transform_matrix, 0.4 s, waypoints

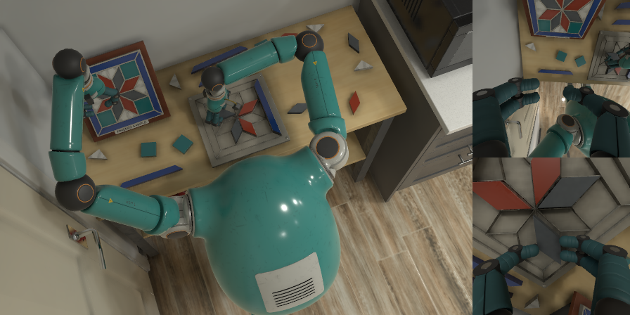R 417 3 41, -1 0 -100, -71 70 1, 28, tips 0 -26 130, 12 19 131, -12 20 130. L 395 330 368, 0 0 -100, 0 -100 0, 32, tips 0 25 129, 12 -24 131, -12 -24 131. Base. Camera -371 125 1649, 36 -7 -93, -34 -94 -6
right matrix: -0.703 -0.711 -0.011 0.417 -0.711 0.703 0.002 0.003 0.006 0.009 -1.000 0.041; gripper: 0.028; thumb: 0.000 -0.026 0.130; index: 0.012 0.019 0.131; middle: -0.012 0.020 0.130
left matrix: 1.000 0.000 0.005 0.395 0.000 -1.000 -0.003 0.330 0.005 0.003 -1.000 0.368; gripper: 0.032; thumb: 0.000 0.025 0.129; index: 0.012 -0.024 0.131; middle: -0.012 -0.024 0.131
base: 0.000 0.000 0.000

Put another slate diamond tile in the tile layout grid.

right matrix: -0.722 -0.692 -0.010 0.416 -0.692 0.722 0.002 0.002 0.006 0.009 -1.000 0.024; gripper: 0.014; thumb: 0.000 -0.022 0.128; index: 0.012 0.014 0.129; middle: -0.012 0.019 0.130
left thumb: 0.000 0.025 0.130
